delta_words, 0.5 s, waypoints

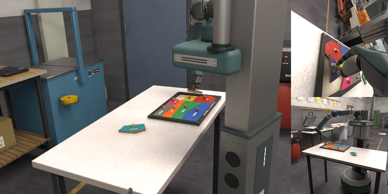R 259 501 1629, -28 96 -9, 40 3 -92, 2, tips 15 34 125, 16 58 126, 6 44 67. Base. Camera 1369, -2 32 95, 100 5 0

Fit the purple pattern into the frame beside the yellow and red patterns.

R down 23 away 2 ccw 1 close 1t500504499i501495499m500500500 B500500500
